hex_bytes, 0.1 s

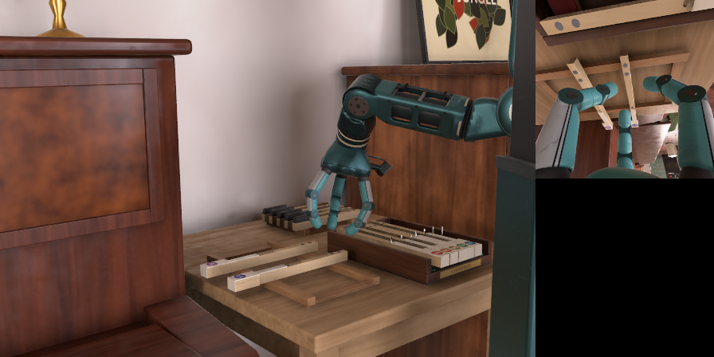R 117 281 1105, -23 96 -15, -1 -16 -99, 44, tips 0 -20 152, 31 18 152, -30 18 152. Base. Camera 371, 0 17 98, 100 2 0

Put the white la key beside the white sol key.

7B48288408318D45ECB4B800800800800800800800800800800800800
